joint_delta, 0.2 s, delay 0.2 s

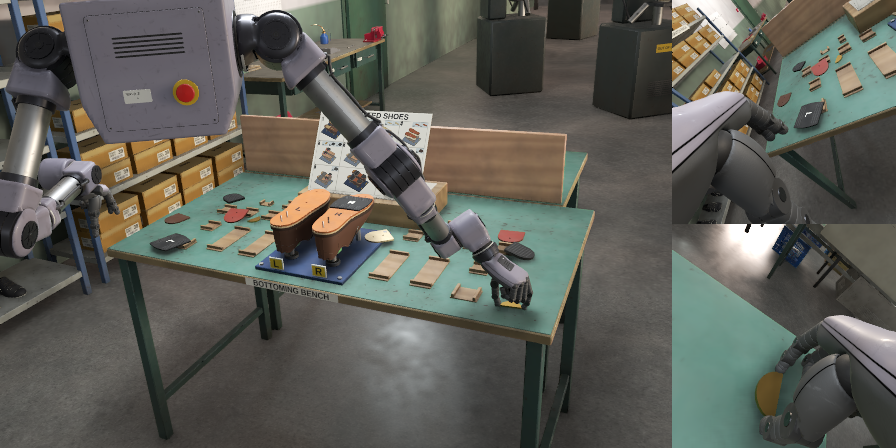R joints -20 38 48 9 -51 123, 68 -724 3, 0 -1 -100, -55 -84 1, 30, tips 15 15 124, 23 76 126, 5 44 72, -11 40 64, -27 37 58. L joints -38 15 135 10 -50 0, 306 289 220, 16 0 -99, -97 18 -16, 96, tips 15 10 124, 25 -100 126, 5 -104 126, -11 -40 66, -27 -37 59. Torso joints 662. Base. Camera -1262 -279 837, 92 -2 -40, -5 -100 -7

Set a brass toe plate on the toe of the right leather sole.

R460520562521470516485t501506500i500494499m500500497r500501496l500501497 L500499500500500500500t500500500i500497499m500500500r500500500l500500500
